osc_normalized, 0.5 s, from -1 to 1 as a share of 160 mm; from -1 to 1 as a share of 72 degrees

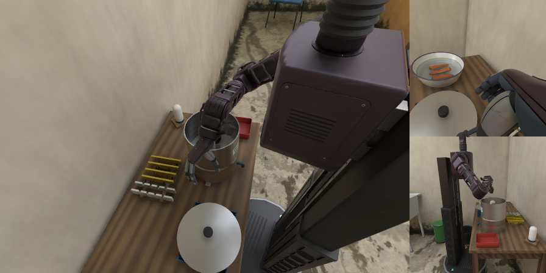R 240 121 286, -43 30 -85, 57 82 0, 62, tips 13 2 104, 18 77 106, 3 76 105, -10 77 102, -23 78 91. Base. Camera 70 342 810, 37 -52 -77, -87 -49 -8

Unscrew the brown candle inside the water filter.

[0.262, -0.632, 0.087, -0.090, -0.151, 0.065, -0.54, 0.000, 0.000, 0.000, 0.000, 0.000, 0.000, 0.000, 0.000, 0.000, 0.000, 0.000, 0.000, 0.000, 0.000, 0.000, 0.000, 0.000, 0.000]
